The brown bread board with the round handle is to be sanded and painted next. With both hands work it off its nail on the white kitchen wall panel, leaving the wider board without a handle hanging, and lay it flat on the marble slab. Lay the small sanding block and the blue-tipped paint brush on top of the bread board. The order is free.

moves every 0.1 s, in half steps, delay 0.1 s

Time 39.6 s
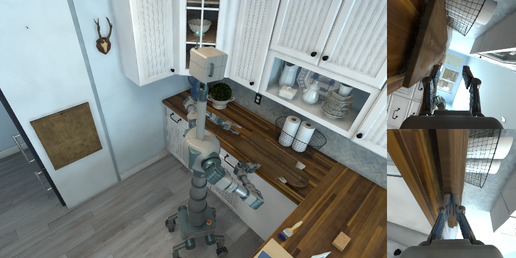C539 R647855567583529547523404518004e613821464 L614833648587512453524405520050e504776669

R536498523
R528496516
R513486503
R498474490
R482450481
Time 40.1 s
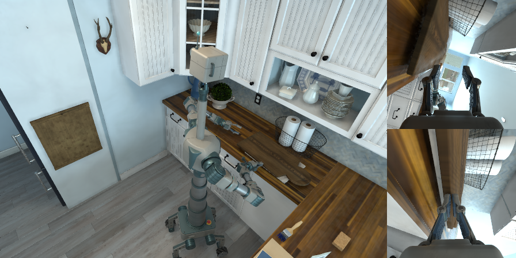C539 R652854570584529547523404518004e614820467 L615833648587512453524405520050e504776669

R472432475500500500540e514478481
R475420481500500500540e520470488
R487418488500502500540e520470498
R497434497502502500540e515476505
R502456500502500500540
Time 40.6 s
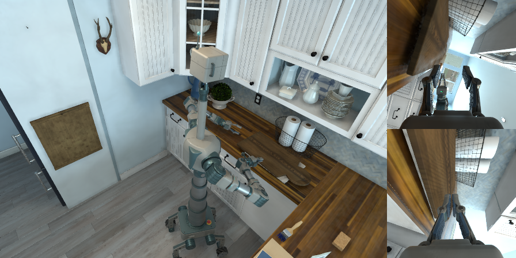C539 R647836567584529546523404518004e618814463 L615833648587512453524405520050e504776669

R500476500500500500540
R500490498500500500540
R498496498500500500530
hold
hold
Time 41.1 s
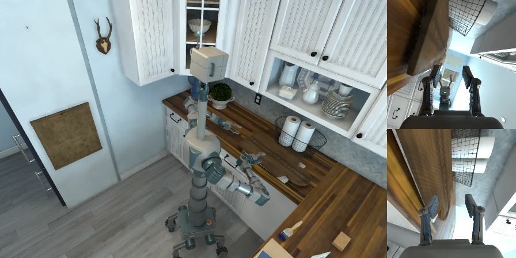C539 R648832567584529547523404518061e619812463 L615833648587512453524405520050e504776669

R499498496
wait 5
R502498498
hold
hold
R500496498
hold
hold
R500498490502502502500
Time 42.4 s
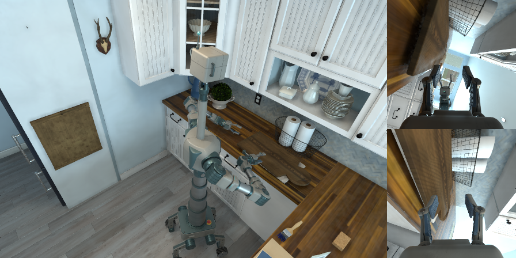C539 R648833567584529547523404518060e620812463 L615833648587512453524405520050e504776669

R503500477503506505500
R511500455503512512500
R517500437504518518500
R520502424507522521500
R521504416507526525500e494492454
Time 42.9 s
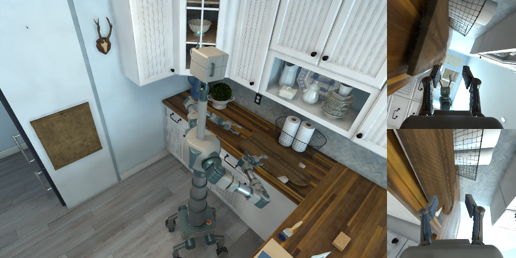C539 R651833559584535540532406514060e618812457 L615833648587512453524405520050e504776669

R522506411508526527500e494488452
R522504411508526527500e491488451
R522504411507526525500e489488451
R522504411507526525500
R522504413508526527500
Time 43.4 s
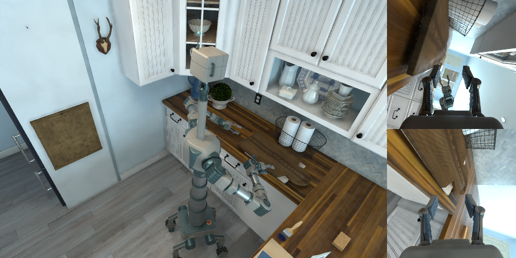C539 R657835536581553524555417497060e616809443 L615833648587512453524405520050e504776669

R522504413506526527500
R522504411505526525500
R522504411507526525500
R522504413508526527500
R520504414508526527500
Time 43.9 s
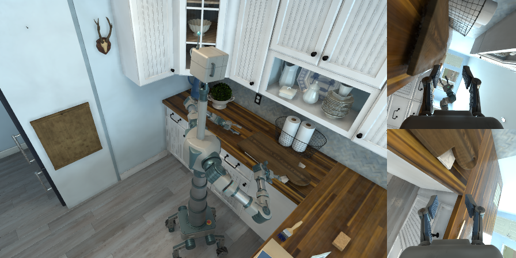C539 R663837511569572509572435475060e610803426 L615833648587512453524405520050e504776669

R520504412505526525500e488470464
R520504412505526525500
R520502414507526525500
R520504414508526527500
R520504414508526527500
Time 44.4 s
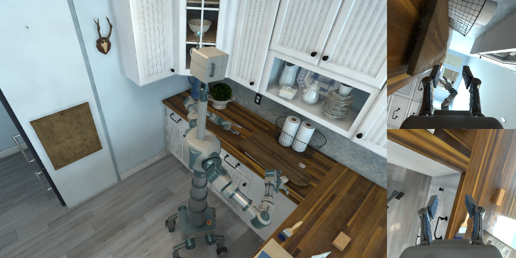C539 R669839488550587499576456453060e605797416 L615833648587512453524405520050e504776669

R520502414507526525500
R520504412505526525500
R520504412506526527500
R520504414508526527500
R518504414507524525500
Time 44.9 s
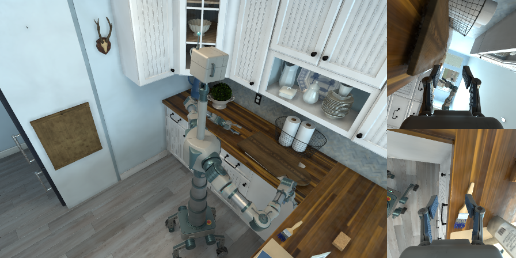C539 R675841467528596496572476435060e603793412 L615833648587512453524405520050e504776669

R518504414507524525500
R518504414505526525500
R517516427505522522500
R511534445503516516500
R505542466502510508500
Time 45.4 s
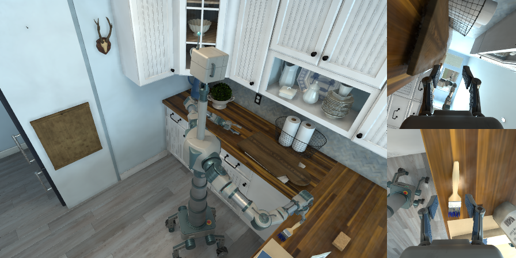C539 R680843446504600499558497419060e604792413 L615833648587513453524405520050e504776669

R501536485
R498522498498500500500
hold
hold
hold
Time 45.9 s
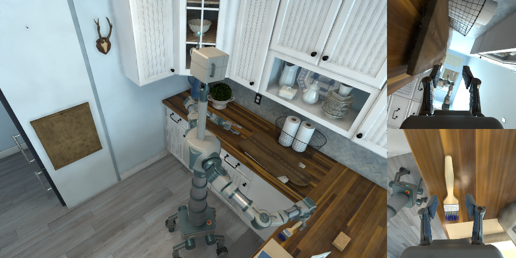C539 R681851442500600500555500416061e605794415 L615833648587513453524405520050e504776669

R498512498
R496528501500502498500
R496540501
R496544501
R496540499502500500500e504510507
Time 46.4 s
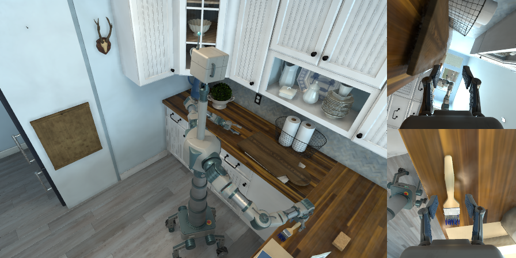C539 R681857442500600499554499416060e605796415 L615833648587513453524405520050e504776669

R498532500
R500516498
hold
hold
R498496500500500500460
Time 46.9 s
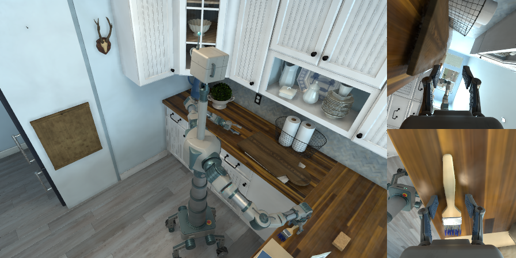C539 R681864442500600500554500416061e605798416 L615833648587513453524405520050e504776669

R498496500500500500460
R498496498500500500460
R498498498500500500460
R498498498500500500474
hold
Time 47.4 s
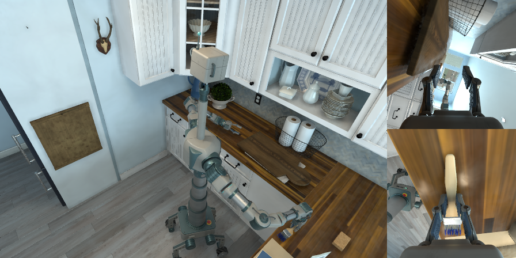C539 R681864442500600500554500416019e605798416 L615833648587513453524405520050e504776669

R498496500
R498488500
R498474498
R498458498
R498450498
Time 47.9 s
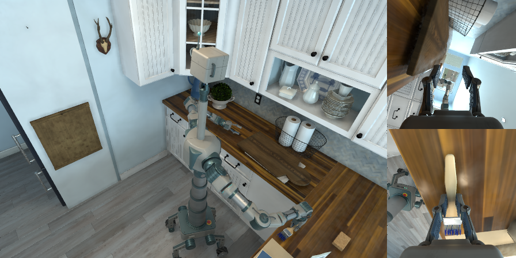C539 R681862442500600500554500416019e605797416 L615833648587513453524405520050e504776669

R498456498
R498468498
R498484498
hold
hold
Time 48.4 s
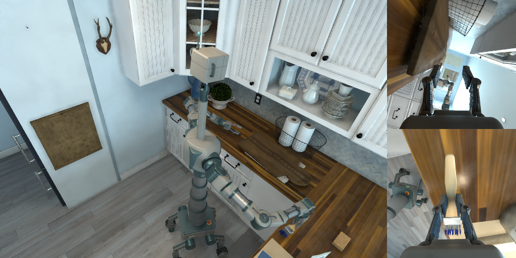C539 R681853442500600500554500416019e605794414 L615833648587513453524405520050e504776669

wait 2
R498496500
hold
R496496501
hold
R498498498
hold
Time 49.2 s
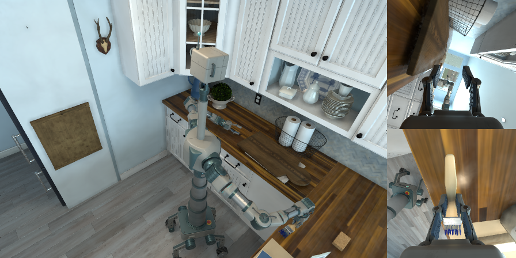C539 R680853442500600500554500416019e605794414 L615833648587513453524405520050e504776669

R498496500
R498484500
R498468498
R498446500
R496432509500498500500
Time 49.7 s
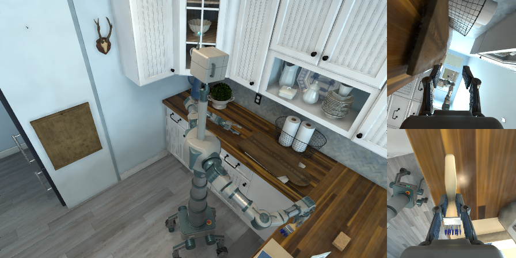C539 R680849442500600500554500416019e605793414 L615833648587513453524405520050e504776669

R490438539500490502500
R483454571500482502500
R479476594500476500500
R477490603500474500500e525504531
R475498604500474502500
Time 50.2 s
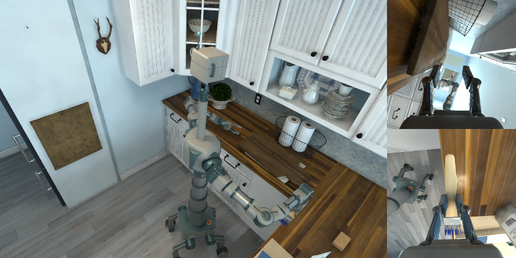C539 R677837459501600500566499425019e608791416 L615833648587513453524405520050e504776669

R477496603502476502500
R477496603502474502500
R477498601500474500500
R475498604500474500500
R477498601500476500500
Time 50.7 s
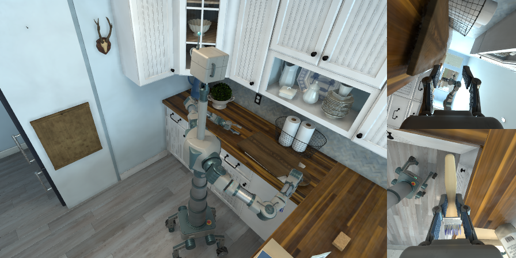C539 R671837489500600500583500444019e617795431 L615833648587513453524405520050e504776669

R477496601502474500500
R477498601502474500500
R477498601502474500500
R477498601500474500500
R477496601500476500500
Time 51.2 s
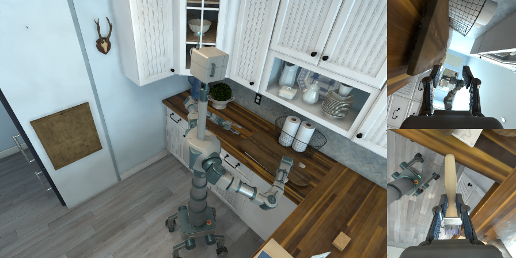C539 R666837515500600500593500464019e622797446 L615833648587513453524405520050e504776669

R476496599502476500500e519492580
R478498589502478500500
R482496576502480500500
R487496554502486500500
R491496533502490498500
